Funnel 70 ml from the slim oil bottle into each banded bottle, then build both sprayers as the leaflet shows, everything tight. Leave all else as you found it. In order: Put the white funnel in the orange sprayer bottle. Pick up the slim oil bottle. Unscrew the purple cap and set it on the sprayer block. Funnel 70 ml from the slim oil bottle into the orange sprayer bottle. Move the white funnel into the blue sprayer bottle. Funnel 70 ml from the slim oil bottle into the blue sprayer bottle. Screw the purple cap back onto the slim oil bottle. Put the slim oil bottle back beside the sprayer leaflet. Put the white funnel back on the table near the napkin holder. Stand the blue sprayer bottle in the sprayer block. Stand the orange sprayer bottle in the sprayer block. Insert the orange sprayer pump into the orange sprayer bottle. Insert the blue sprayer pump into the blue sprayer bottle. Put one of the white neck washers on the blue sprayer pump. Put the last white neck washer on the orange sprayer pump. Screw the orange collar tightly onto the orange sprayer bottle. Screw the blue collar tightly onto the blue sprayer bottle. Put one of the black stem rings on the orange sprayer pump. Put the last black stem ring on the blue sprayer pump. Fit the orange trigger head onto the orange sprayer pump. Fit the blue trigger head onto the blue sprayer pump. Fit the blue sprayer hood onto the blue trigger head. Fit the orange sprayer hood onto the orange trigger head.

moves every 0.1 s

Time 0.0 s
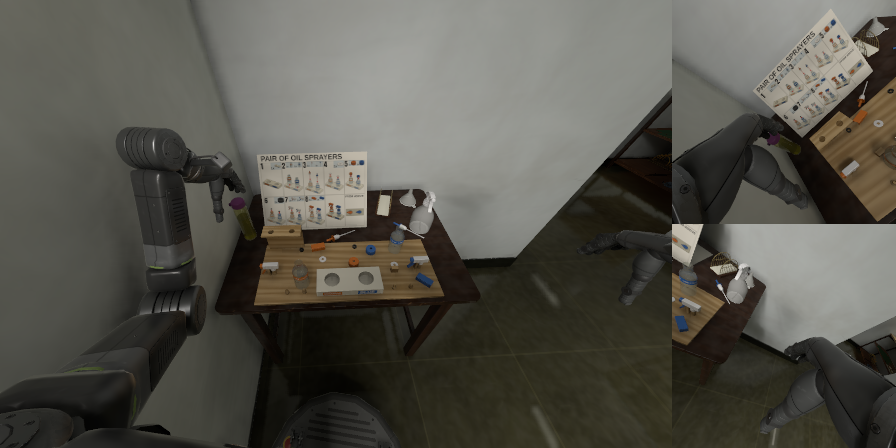C545 R639600315500600500513500599096t515488623i521606624m504606625r487607622l472604602e634583220 L432593363500600500487500401096t515512623i521394624m504394625r487393622l472396602e422608297 E507543

R499499500 L499500500
L504503496500502500500e497503496
L512509492500506500500e493507490
L522517485500511500500e486510483
L530523480500515500500e478511477
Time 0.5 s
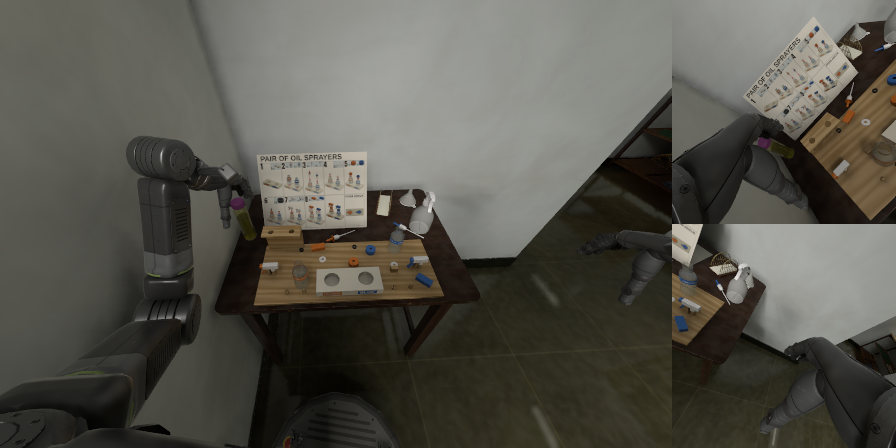C545 R639601315500600500513500599096t515488623i521606624m504606625r487607622l472604602e633583220 L437596360499600500480500402096t515512623i521394624m504394625r487393622l472396602e419610294 E507543

L498500499500500500500
hold
hold
L499499500
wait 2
B503496499
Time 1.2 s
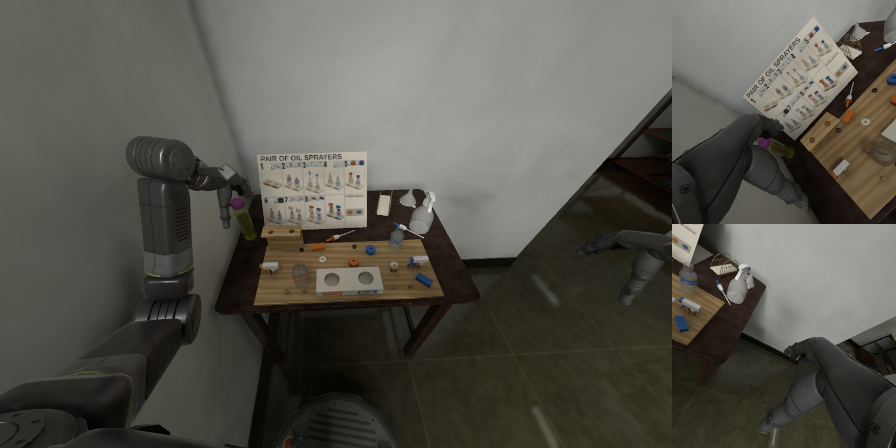C545 R639601315500600500513500599096t515488623i521606624m504606625r487607622l472604602e633583220 L437596360500600500480500402096t515512623i521394624m504394625r487393622l472396602e420610294 E507543

B510485499
B519472500
R505503503 B525462500
B527459500
B525463500
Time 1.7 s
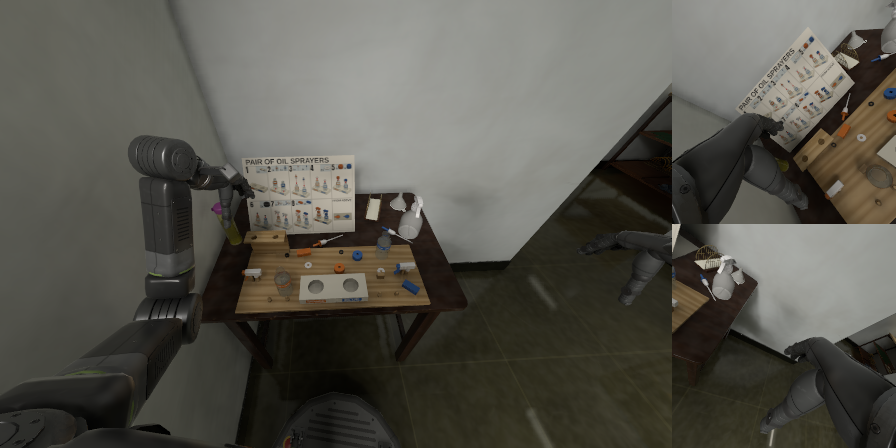C545 R640601315500600500513500599096t515488623i521606624m504606625r487607622l472604602e634583220 L438596361500600500480500402096t515512623i521394624m504394625r487393622l472396602e420610294 E507543

B517474500
B508488500
hold
hold
hold
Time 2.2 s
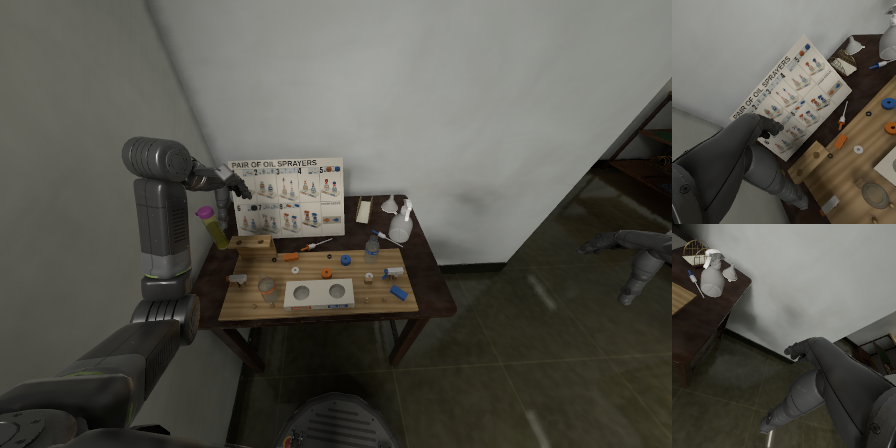C545 R639600315500600500513500599096t515488623i521606624m504606625r487607622l472604602e634583220 L436596360500600500480500402096t515512623i521394624m504394625r487393622l472396602e420610294 E507543

hold
hold
hold
hold
hold
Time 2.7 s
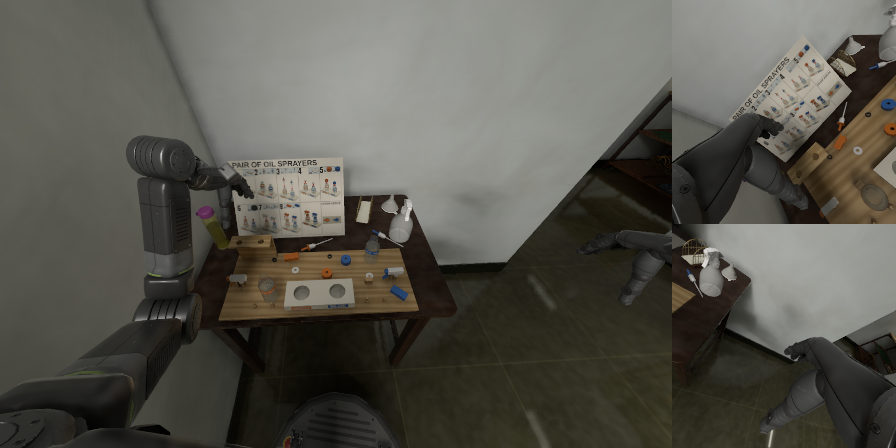C545 R639601315500600500513500599096t515488623i521606624m504606625r487607622l472604602e633583220 L437596360499600500480500402096t515512623i521394624m504394625r487393622l472396602e420610294 E507543

L506506494500501500500e493503493
L518514488500502500500e485506486
L529522481500503500500e478508479
L535527477500504499500e476507477
L538531474500505499500e483509477
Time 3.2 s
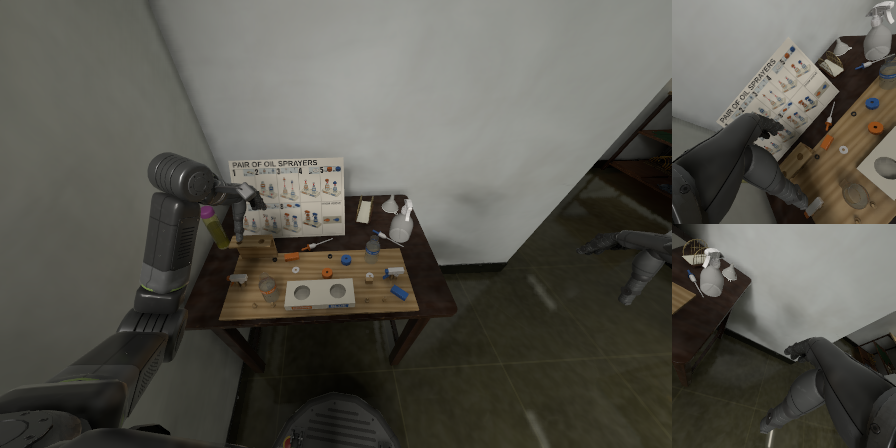C545 R639601315500600500513500599096t515488623i521606624m504606625r487607622l472604602e634583220 L447603354499600500476500403096t515512623i521394624m504394625r487393622l472396602e413613287 E507543

L539532474500505499500e497514479
L539531474500504499500
L540531474500504499500
L540531475500505500500
L539530475499505500500
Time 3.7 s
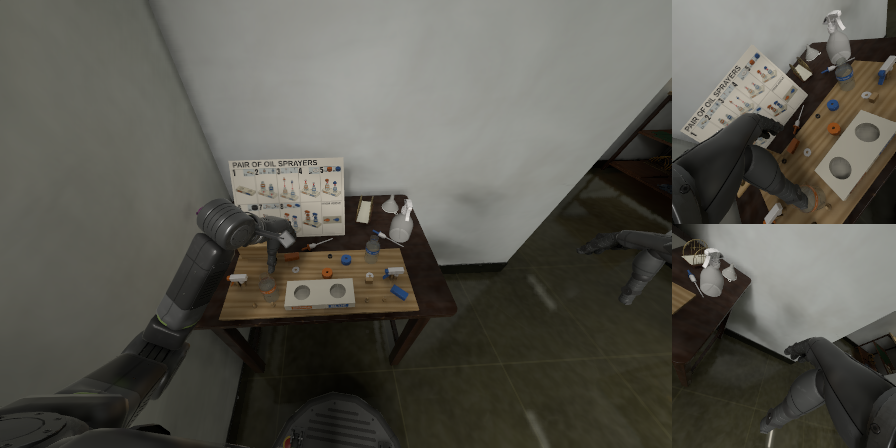C545 R639600315500600500513500599096t515488623i521606624m504606625r487607622l472604602e634583220 L467619342500600501469500405096t515512623i521394624m504394625r487393622l472396602e415621278 E507543

L538530475499505499500
L537530475500504499500
L532526479500504500500
L525519484500503500500
L514511491
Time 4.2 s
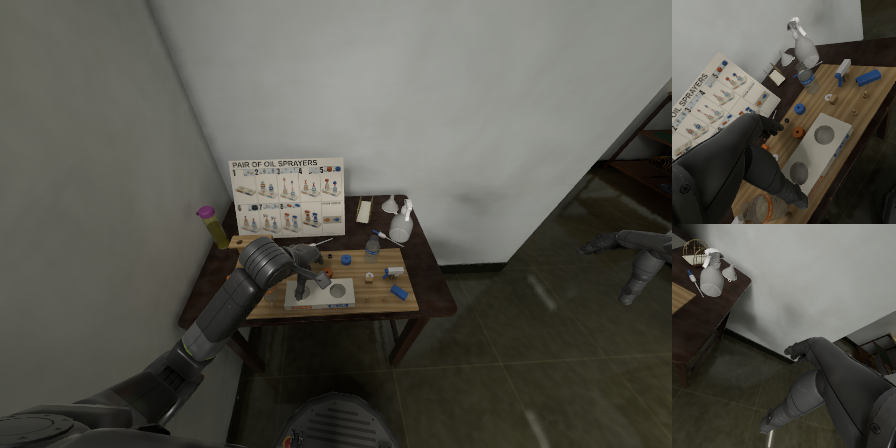C545 R639600315500600500513500599096t515488623i521606624m504606625r487607622l472604602e633583220 L484632331500600500462500407096t515512623i521394624m504394625r487393622l472396602e422627270 E507543

hold
hold
hold
hold
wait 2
L498499501
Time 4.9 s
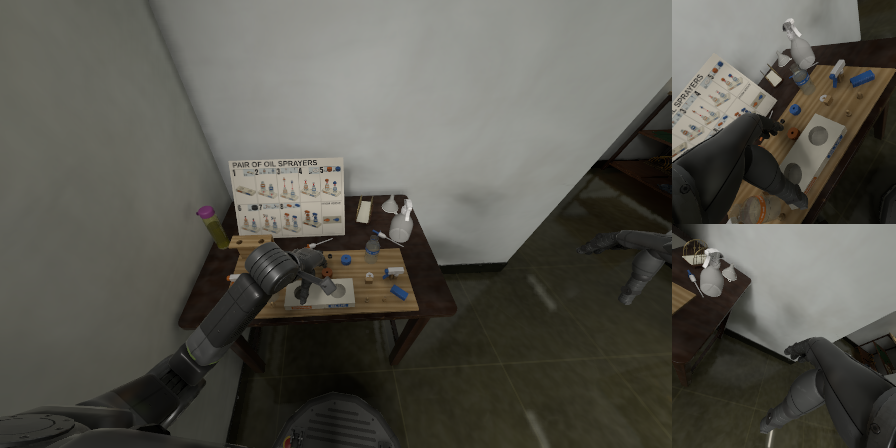C545 R639600315500600500513500599096t515488623i521606624m504606625r487607622l472604602e634582220 L486633330500600500462500407096t515512623i521394624m504394625r487393622l472396602e423628269 E507543

hold
hold
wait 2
R499493500e499498501 L499494500e502495498
R499485500e498492502 L499486500e503487497
R499475500e498484503 L500477501e504479497
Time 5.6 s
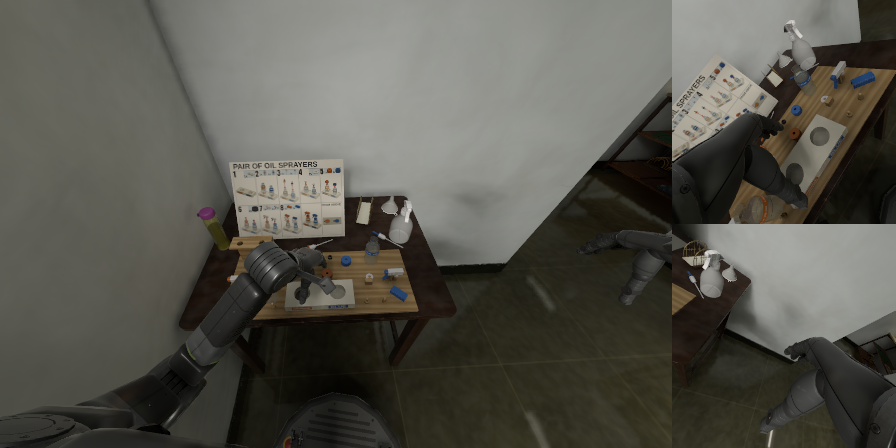C544 R639600315500600500513500599096t515488623i521606624m504606625r487607622l472604602e633583221 L485633330500600500462500407096t515512623i521394624m504394625r487393622l472396602e423628269 E507543

R499472501e499479503 L499473500e504476498
R499472501e499477502 L499473500e504476499
R499476501e499479501 L499477500e502478498
R499483500e498484500 L499483501e501480495
Re498493500 Le501489495
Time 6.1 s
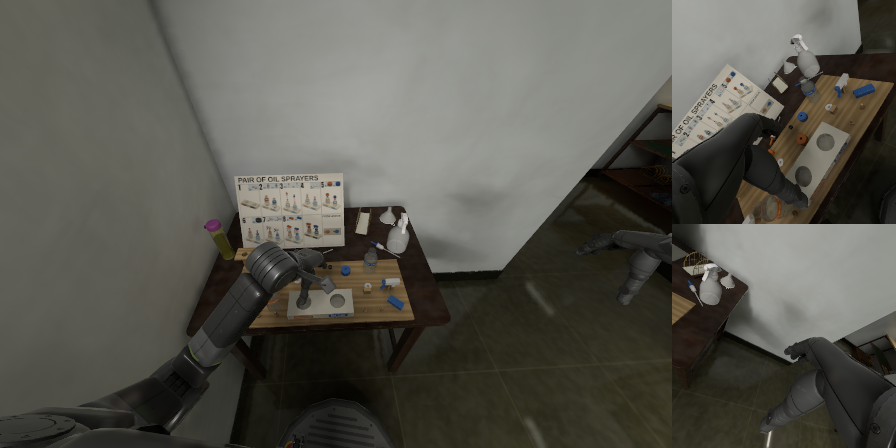C544 R640600318500600500513500599096t515488623i521606624m504606625r487607622l472604602e633585224 L486633332500600500462500407096t515512623i521394624m504394625r487393622l472396602e425629270 E507543

L499498500
hold
hold
R499497501
hold
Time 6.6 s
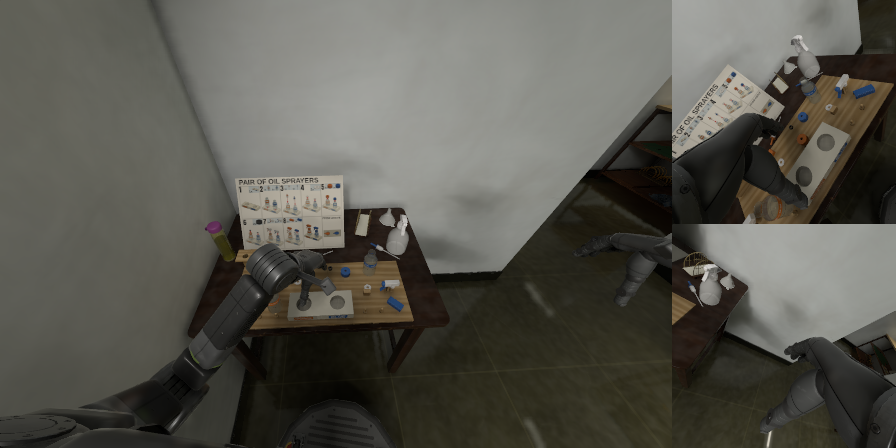C544 R640601318500600500513500599096t515488623i521606624m504606625r487607622l472604602e632586224 L486634332500600500462500407096t515512623i521394624m504394625r487393622l472396602e425629269 E507543

B501500503
B504500512
B507500524
B511501536
B514502547
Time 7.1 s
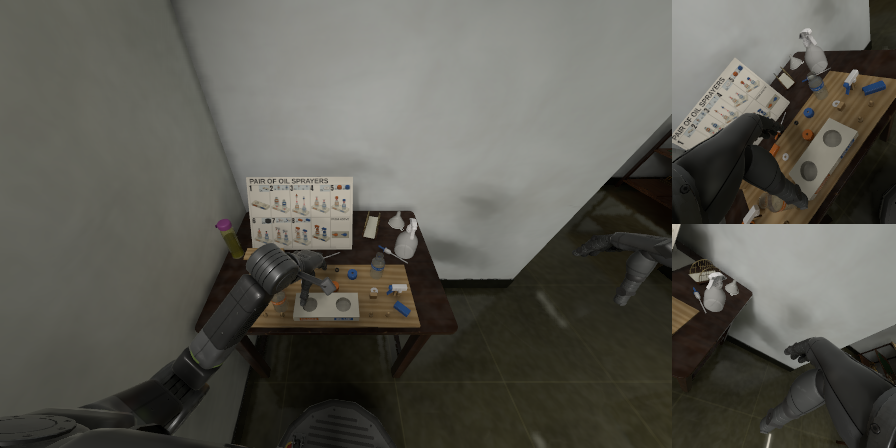C543 R640601318500600500513500599096t515488623i521606624m504606625r487607622l472604602e632586225 L486634333500600500462500407096t515512623i521394624m504394625r487393622l472396602e425629270 E507543

B517502557
B519502565
B521502572
B522503576
R499499500 B523503579
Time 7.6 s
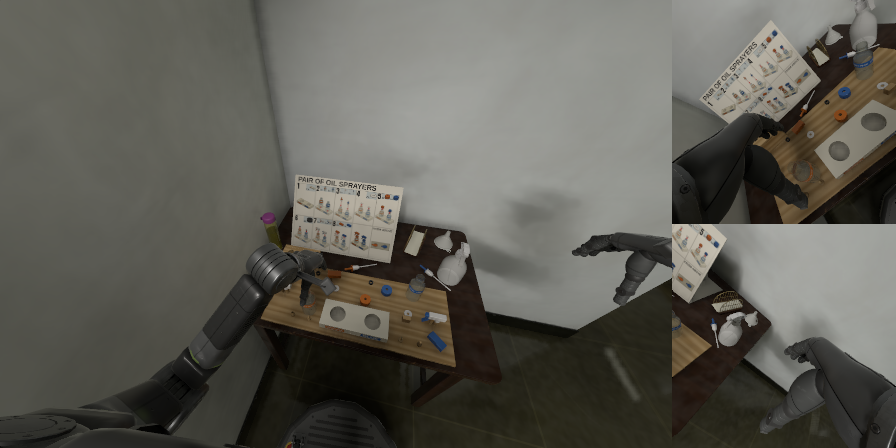C544 R639601318500600500513500599096t515488623i521606624m504606625r487607622l472604602e632586224 L485634333500600500462500407096t515512623i521394624m504394625r487393622l472396602e425629270 E507543

B523503579
B523503578
B522503576
B520502569
B518502562
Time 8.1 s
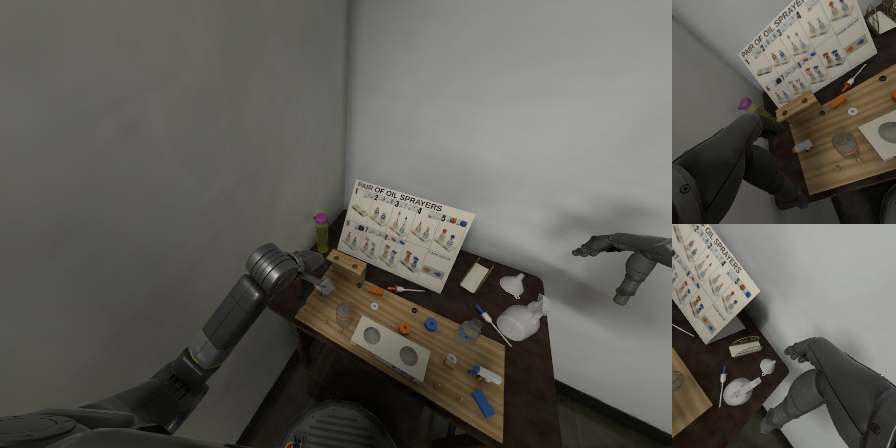C544 R639601318500600500513500599096t515488623i521606624m504606625r487607622l472604602e632586224 L485634332500600500462500407096t515512623i521394624m504394625r487393622l472396602e425629269 E507543

B516502554
B513501544
B510501533
B506500521
hold
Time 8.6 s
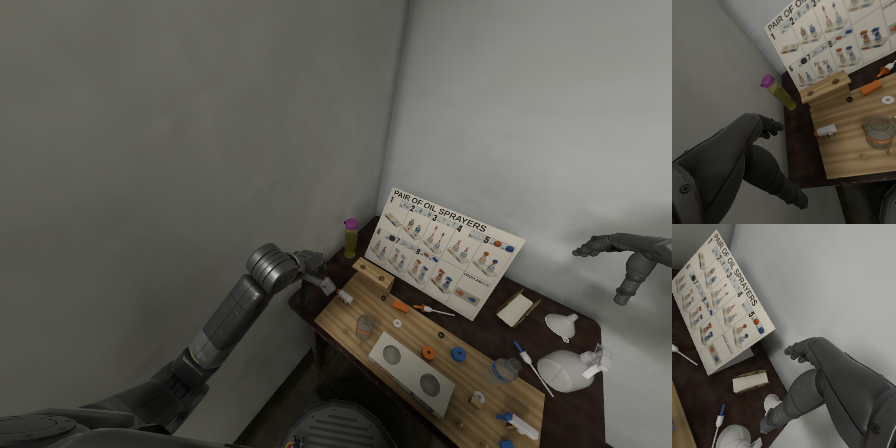C544 R640601317500600500513500599096t515488623i521606624m504606625r487607622l472604602e633586223 L486634332500600500462500407096t515512623i521394624m504394625r487393622l472396602e425629268 E507543

hold
hold
hold
hold
hold
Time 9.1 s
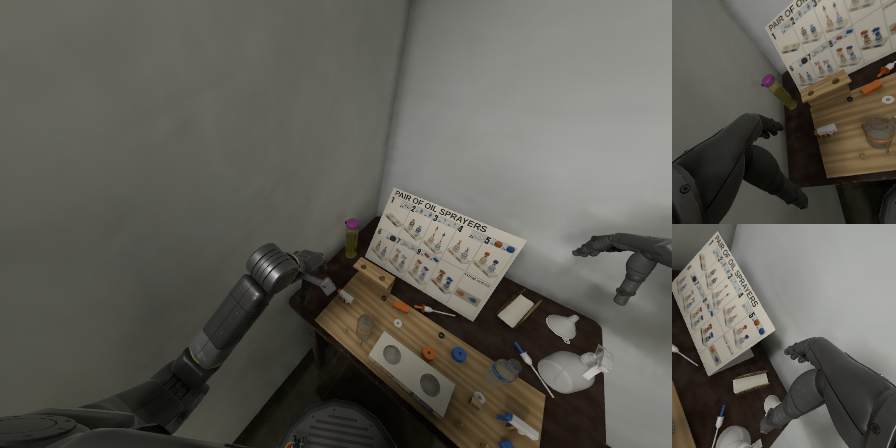C544 R640601318500600500513500599096t515488623i521606624m504606625r487607622l472604602e633586224 L486634332500600500462500407096t515512623i521394624m504394625r487393622l472396602e425629270 E507543

E492504
E469515
E436531
E403547
E381557
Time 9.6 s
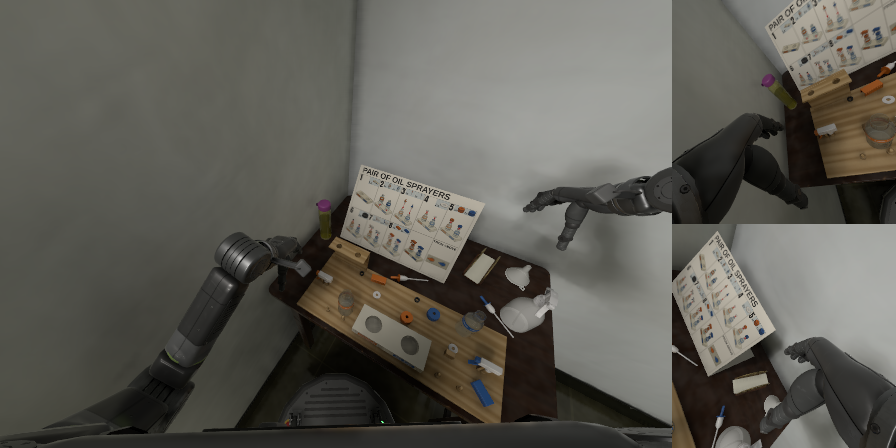C549 R618599346500600500492500600096t515488623i521606624m504606625r487607622l472604602e631584253 L464632328500600500482500402096t515512623i521394624m504394625r487393622l472396602e418627254 E495549

E376560
E389553
E419539
hold
hold
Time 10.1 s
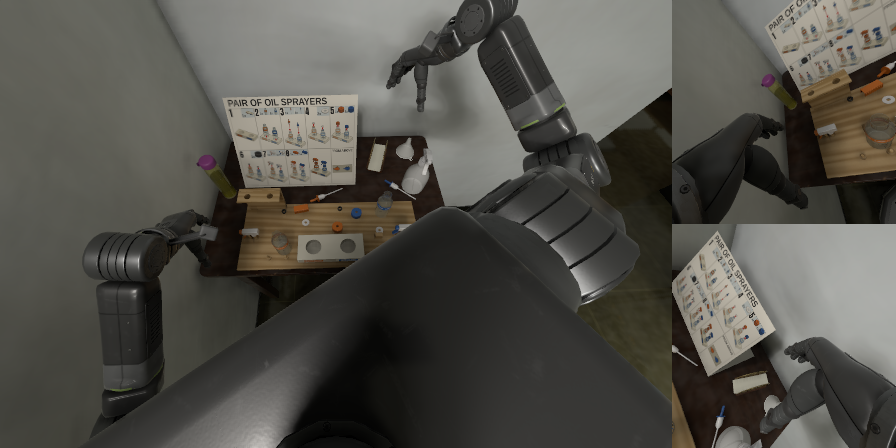C564 R544594392500600500443500582096t515488623i521606624m504606625r487607622l472604602e602579318 L420627300500600500534500406096t515512623i521394624m504394625r487393622l472396602e418622212 E465564

hold
hold
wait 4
Ri501500500r500494501l500499500
Ri502500500m501500500r500467498l502482507
Rm502500500r502438474l505451500
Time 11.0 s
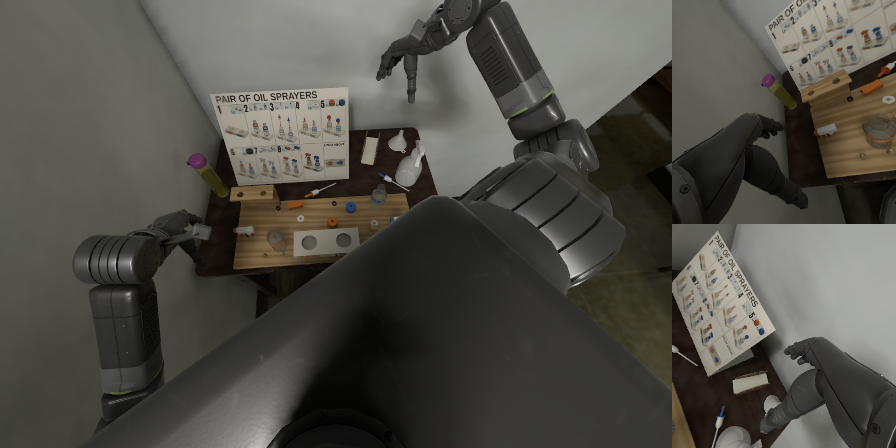C565 R540594394500600500441500581096t515488623i522605624m504606625r487596623l472600604e600579321 L419627298500600500536500407096t515512623i521394624m504394625r487393622l472396602e418622211 E464564

Ri502500500m502500500r502445453l507438474
Rr503470452l505457455
Rr501493472l503484459
Rr500499491l500499480
Rr500500498
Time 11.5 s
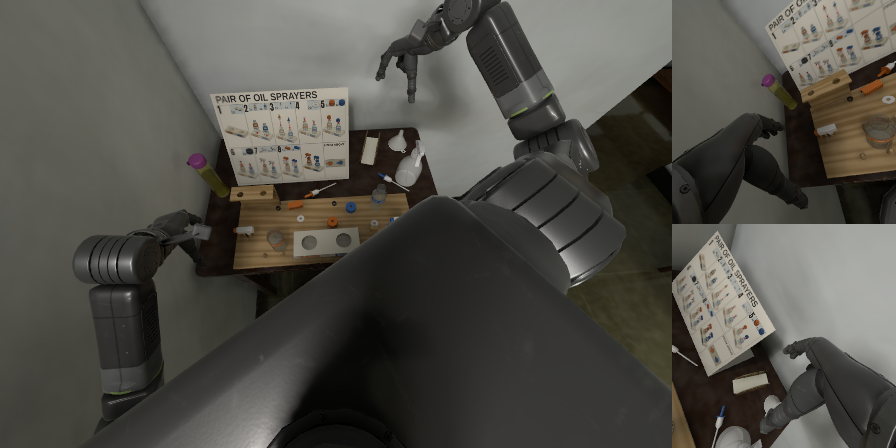C565 R540594394500600500441500581096t515488623i524605624m506606625r490540570l478538562e600579321 L419627298500600500536500407096t515512623i521394624m504394625r487393622l472396602e418622211 E464564

R500502501500502500500t500505501i500492501m500495500r500501496l500501498
R503507504500506500500t500510501i500486501m500489500
R506516508500511500500t500511501i500486500m500488500
R510523513500517500500t500513500i500489500m500488500
R512529516500521500500t500512500i500488500m500488500
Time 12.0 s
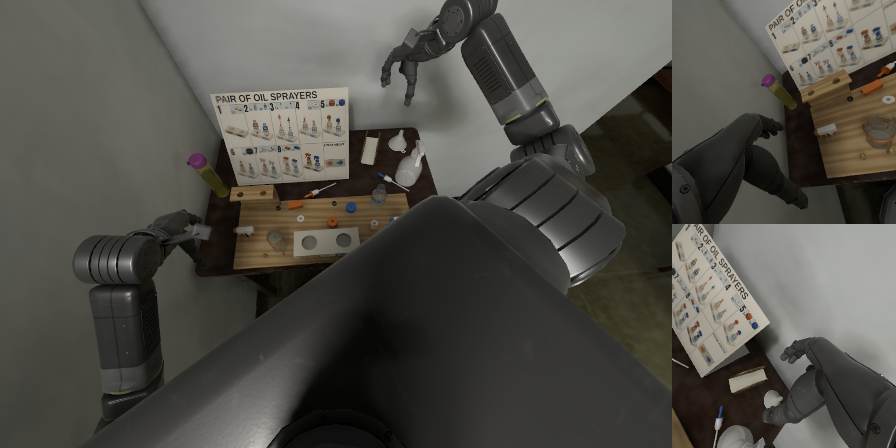C565 R543600397500600500452500588076t515500624i524589625m506593625r490540566l478539560e599582320 L419627298500600500536500407096t515512623i521394624m504394625r487393622l472396602e418622211 E464564

R512531517500523500500t500513500i500487500m500488500
R513532518500523499500t500513500i500488500m500488500
R513532518501523499500t500512500i500495500m500488500
R513533518501524499500t500510500i500495500m500490500
R512533517501524500500t500502500i500496500m500495500
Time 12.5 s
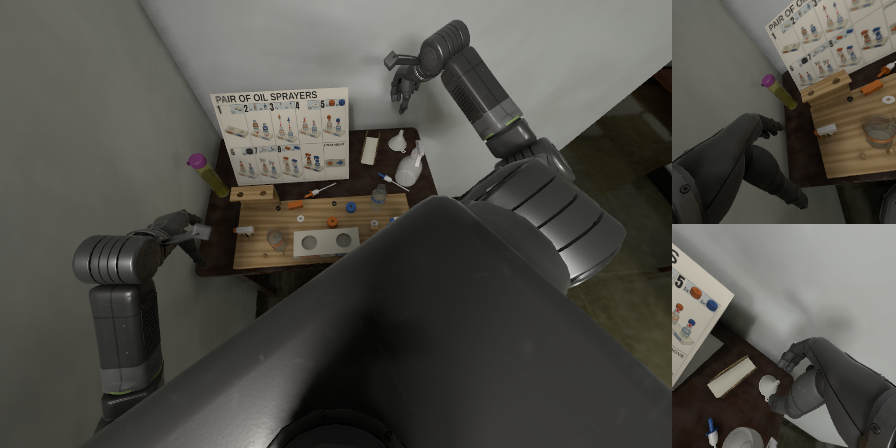C565 R550616406500600500490500600041t515519624i524575625m506574625r490540566l478539560e595589319 L419627298500600500536500407096t515512623i521394624m504394625r487393622l472396602e418622211 E464564

R513532518500523500500t500502500m500497500
R513532518500523499500t500502500
R513533519500524499500t501512498i499495499m500493498r500500498l501500498
R513533518501524499500t500501500i500499500m500499500r501500500l501500500
R513532518501523499500t500499500i500501500m500501500
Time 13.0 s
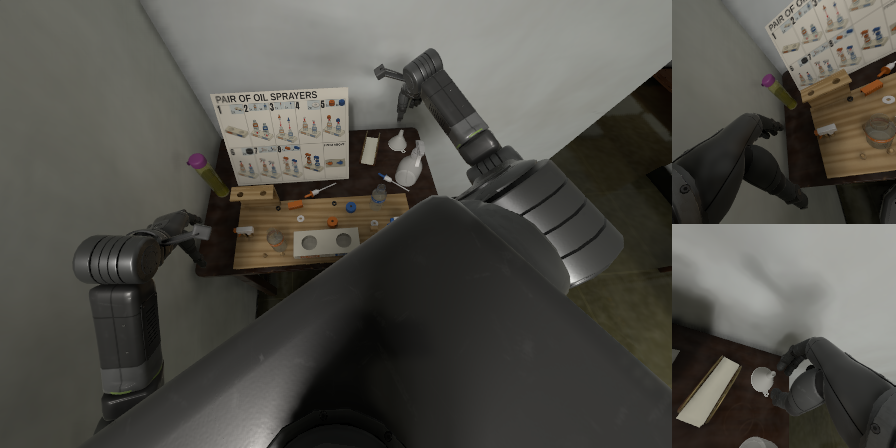C565 R557633415500600499530501595027t516527624i523569625m506568624r490540565l479539559e585596322 L419627298500600500536500407096t515512623i521394624m504394625r487393622l472396602e418622211 E464564

R514532518501524500500r500500501
R513532518501524500500
R513531517500523499500
R511527515500520499500
R509522512500516499500
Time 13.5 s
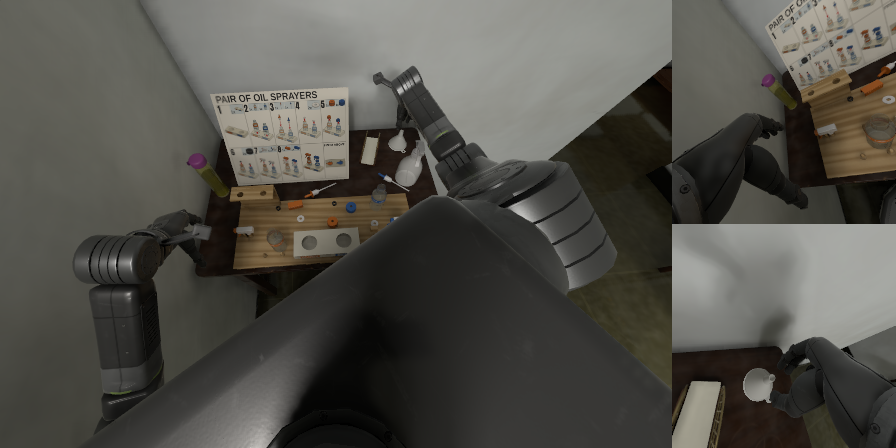C565 R563649424500600499564501577034t515522624i524571625m506571625r490540566l479539560e570599328 L419627298500600500536500407096t515512623i521394624m504394625r487393622l472396602e418622210 E464564

R506514507501511500500
R503506503
R501500500
hold
hold
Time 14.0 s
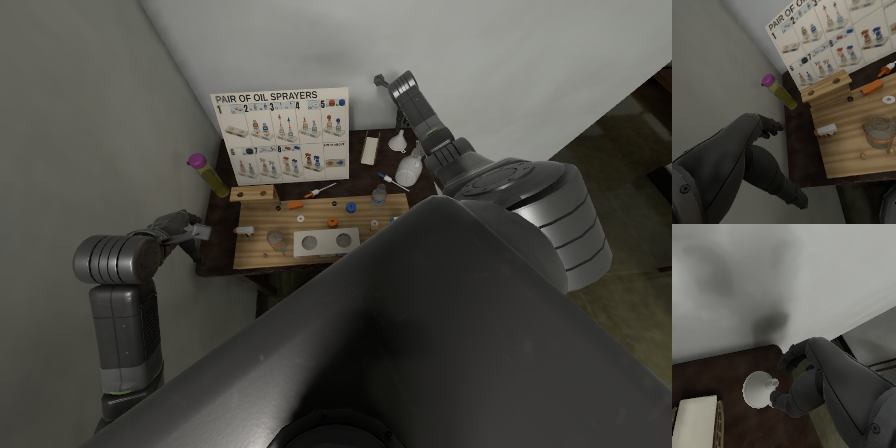C565 R565653426500600500571500571034t515522624i524571625m506571625r490540566l479539560e566599331 L419627298500600500536500407096t515512623i521394624m504394625r487393622l472396602e418622210 E464564

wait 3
R499497499
hold
hold
R500498499
hold
R500500499
R501509499500501499500
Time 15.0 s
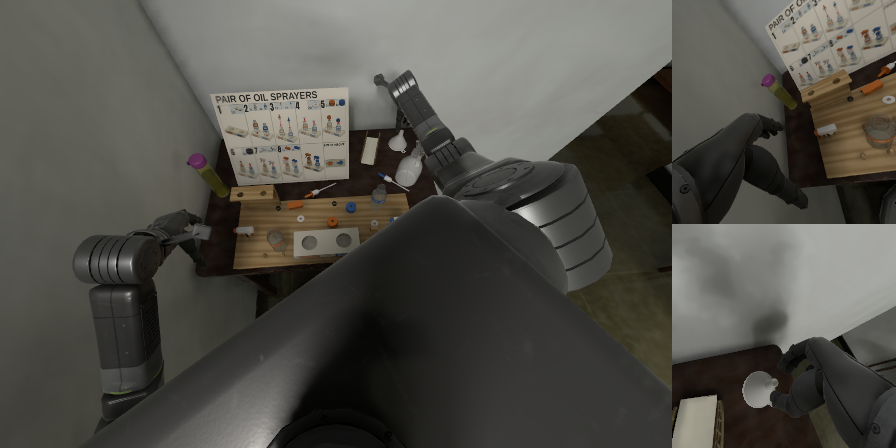C565 R565653426500600500571500571034t515522624i524571625m506571625r490540566l479539560e566599331 L419627298500600500536500407096t515512623i521394624m504394625r487393622l472396602e418622210 E464564

R502520499
R502524499
R501520499500501500500
R500511499
hold
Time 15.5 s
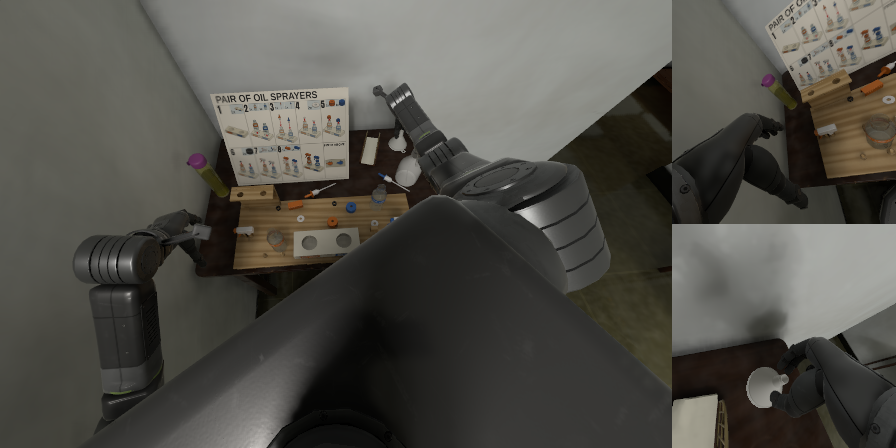C565 R566662426500600499572500569034t515522624i524571625m506571625r490540566l479539560e562600331 L419627298500600500536500407096t515512623i521394624m504394625r487393622l472396602e418622210 E464564

hold
Rt500502500i500498500m500498500
Rt500508500i500493500m500493500
Rt500509500i500491500m500491500
Rt500509498i500496499m500497499r500500499l500500499
Rt500499500i500499500m500499500r500499500
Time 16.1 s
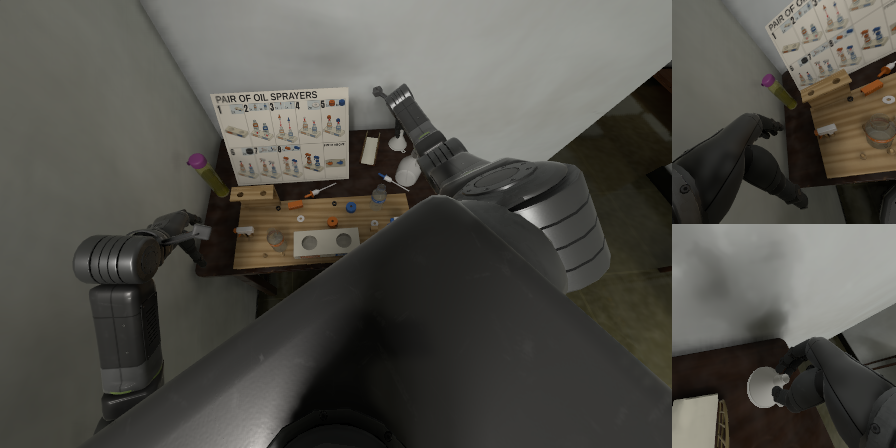C565 R566662426500600500572500569018t515531624i524563625m506564625r490540566l479539560e562600331 L419627298500600500536500407096t515512623i521394624m504394625r487393622l472396602e418622210 E464564

Rt500501500i500496500m500496500r500499500
Rt500500501i500497501m500497501r500500501
Ri500496500m500496500r500501500l500500501
Rt500502500i500499500m500499500
Rt501514496i499492498m500493497r500500498l500500499
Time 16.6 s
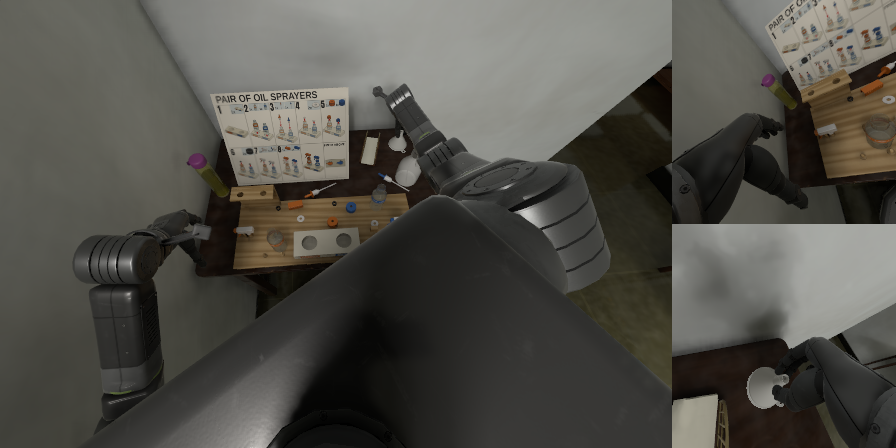C565 R566662426500600500572500569014t515532624i524560625m506561625r490540566l479539560e562600331 L419627298500600500536500407096t515512623i521394624m504394625r487393622l472396602e418622210 E464564

Rt502525490i498487495m500488494r500500497l500500497
Rt503526489i498486495m499487494l501500497
Rt502523491i498488495r500500497l501501497
Rt502520492i497490496r500500497
R499498499t502517494i498493497m500490496l500500498
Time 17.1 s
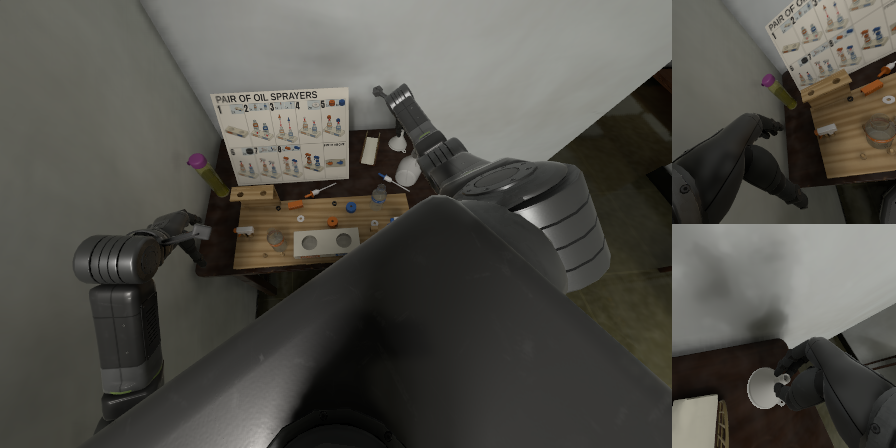C565 R566662426500600500572500569007t515536623i524557624m505560625r490540561l479540555e562600331 L419627298500600500536500407096t515512623i521394624m504394625r487393622l472396602e418622211 E464564

R499490499t502514495i498495498m501491496r500500497l500500498
R499480499t502511496i499495498m501493497l500500498
R500472499t502509497i499496499r500501497l500501498
R500473498t501508498i499496499m500494498l500501498
R500481498t501508498m500493497r500501498l500501498
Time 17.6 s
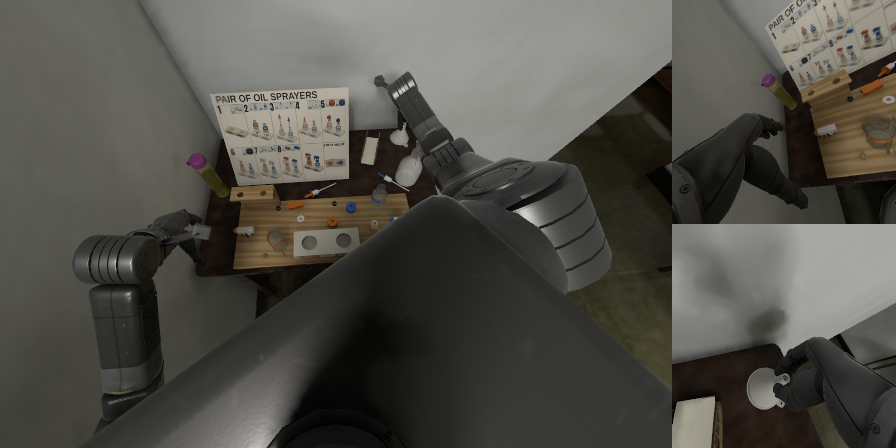C565 R566653426500600500572500569009t515534624i524558625m506560625r490541558l478541552e565599331 L419627298500600500536500407096t515512623i521394624m504394625r487393622l472396602e418622211 E464564

R500491499t501508498i499496499
Rt501507498i499497499m500495498r499501499
Rt501507498i499498499m500496498r499501499
Rt500506498
Rr500501499
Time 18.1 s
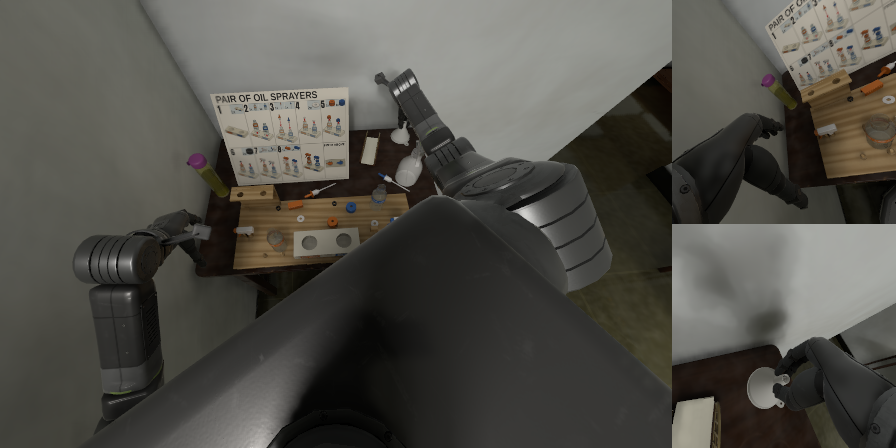C565 R566652426500600500572500569010t516534624i524558625m506560625r490542556l478541551e566599331 L419627298500600500536500407096t515512623i521394624m504394625r487393622l472396602e418622210 E464564

Rt500505499 Li501500500r500507501l500501500
Rm500496499 Li502500500m501500500r500533498l502518507
Lm502500500r501561474l505549500
Li502500500r502555453l507562474
Lr500530451l504543454
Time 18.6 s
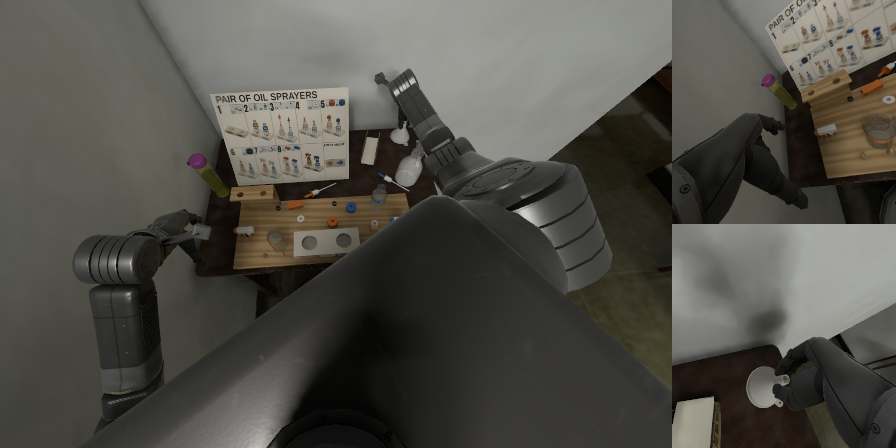C565 R566652426500600500572500569010t516533624i524558625m506560625r490543556l478541551e566599331 L419627298500600500536500407096t515512623i523395624m506394625r488458587l478456591e418622210 E464564

Lr501507470l502516461
Lr501501489l500501483
Lr501500496l501500497
R497493497501499501500t500506498i500499500m500496498 L502497501503500497500t500495501i500507501m500505500l501499496
R493484493502497503500 L506493506509498490500
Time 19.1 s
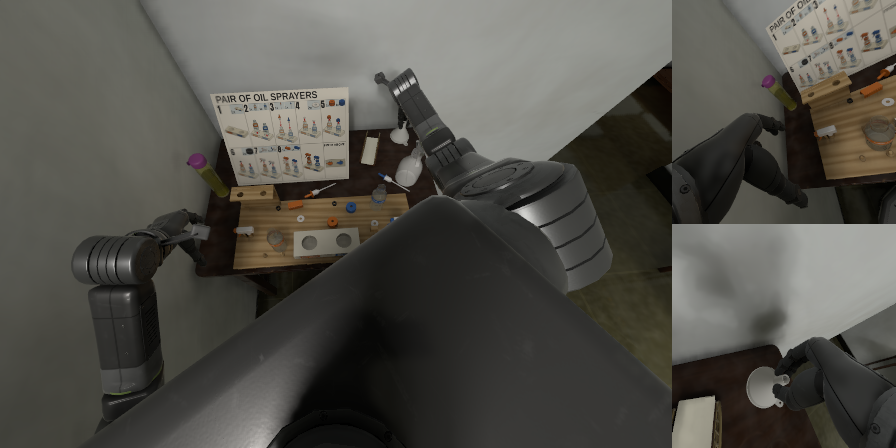C565 R565650425499600500572500570010t516534624i524558625m506560625r490543556l478541551e566599330 L419627299502600502537501407096t515510624i524399625m506396625r490460567l479461561e419622210 E464564

R488471488503494506500t500505498r500500501 L511489510515497483500t500496501m500505500
R484460483503492509500e527501486 L514487512520496479500t500496501m500501500l500500499
R480454480503490511500t500507498i499497499m500495498e528499486 L515487513522496478500t500487502i500505501m500505500r500500498l500500498
R476453477504489512500t500510497m500494497r500501500 L516487514523496477500t500498500i500501500m500501500r499500500l500501500
R472457474505488514500t500512497i499495499m500493497r500501499 L516487515522496477500t500493501i500504501m500505500r500500499l500500499
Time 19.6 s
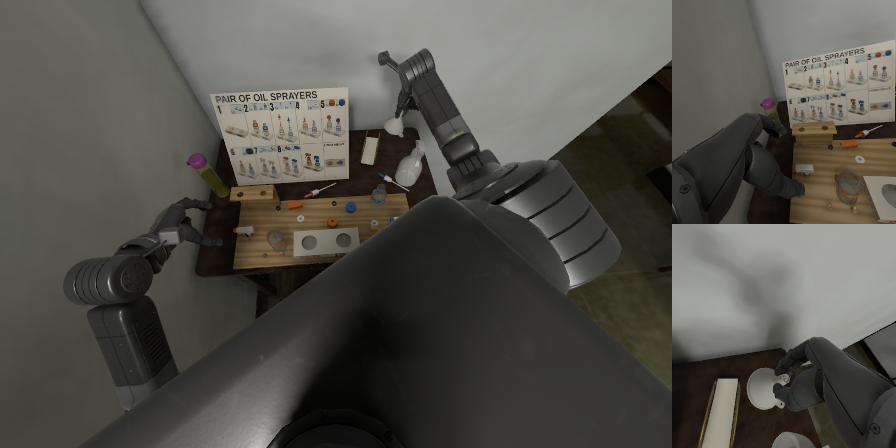C565 R555631417483598506560506580009t516534624i524558625m506560625r490543557l478541551e577600324 L428620307535587536546517413083t515501625i524404626m506401625r490460566l479461559e429627205 E464564

R469462472506486516500 L515488515522496477500t500505499i500497499m501500500r500500501l500500501e521505483
R466470469506484518500t500511497 L515489515522496477500e517503482
R462477466506482520500t500508497i499497498m500494497 L516489515522496477500m500499500e511501481
R460483464507482521500t500505498i499499499m500496498 L517489516522496476500i500499500e515502486
R459487464507482521500t500503499i499500500m500497499 L518489517523496476500e508500488
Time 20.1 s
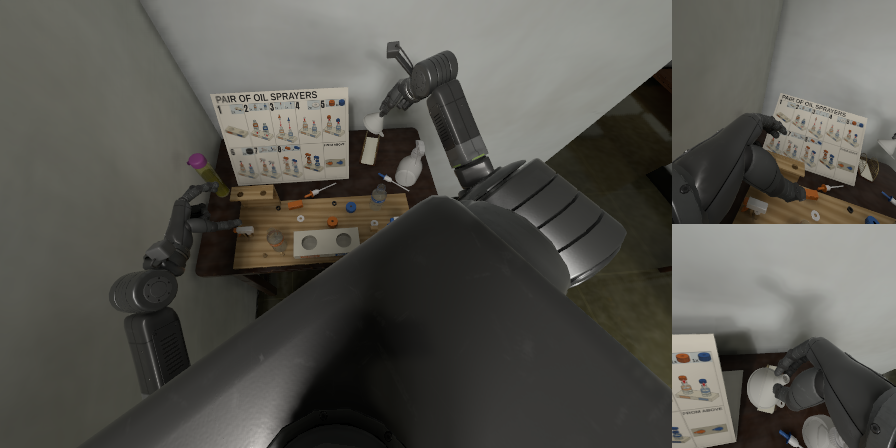C565 R536619401452587507533510594010t515534624i524558625m506560625r490543556l478541551e584606312 L437613316559549564560526424087t515504625i524401625m506402625r490460566l479461560e438628197 E464564

R460489465507482521500t500505499m500496499r500499501l500500501 L518490517523496477500e507501493
R459489466507481521500t500509498i499496499m500494498 L518489517522496477500e503500498
R459489466507481521500t500509497m500493497 L517489517521496477500e494499503
R458489466508481521500t500507498i500497499m500495498r500501499l500500499 L516489517520497479500
R458490466508482522500t500505498i500498499m500496498 L511494513515497484500
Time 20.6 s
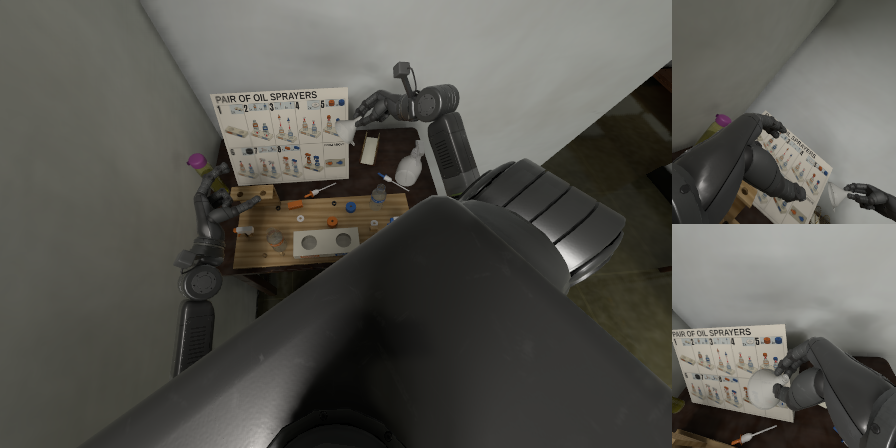C565 R516613384424565497499504600010t516534624i524558625m507560625r490543557l478541551e581616298 L446606325565500576574526438087t515504625i524402625m506402625r490460566l479461560e435628197 E464564

R458490466507482522500t500504499i500499499l501500500 L503498506508498491500
R458490466507482521500m500497499r500499501
R458490466507482521500t500506498m499496498
R457491466507481521500t500510497i499497499m499494497r499500500e474515484
R458493467507482521500t500511497i499496499
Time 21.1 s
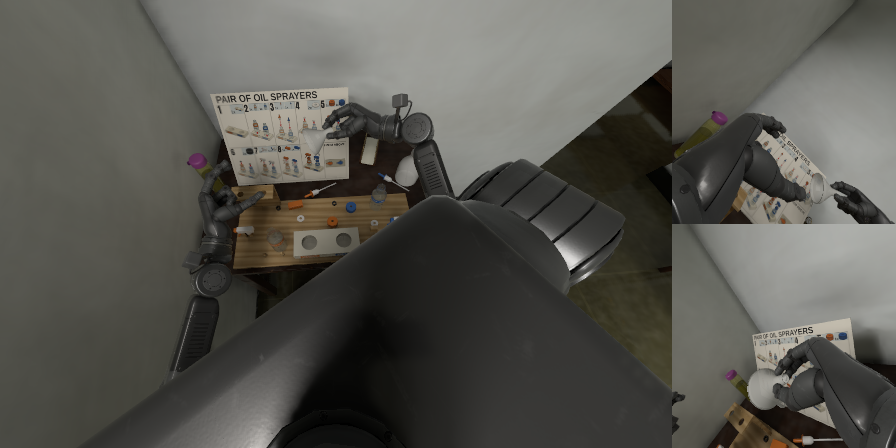C565 R495608367410536477470486595010t516534624i524558625m506559625r490543557l479541552e572623288 L447606326563493577576525440087t515504625i524402625m506402625r490460566l479461560e428626199 E464564

R456494467508481521500t501513496i499495499m500493497l500500499
R455496466508481521500m500492497r500500499
R455498466508481521500t500512496i499495498e465509494
R454500465508481522500t500510497m500493497e473506500
R457501469507483520500t500508498i499497499m500494498e483502507 L499500500e499500500
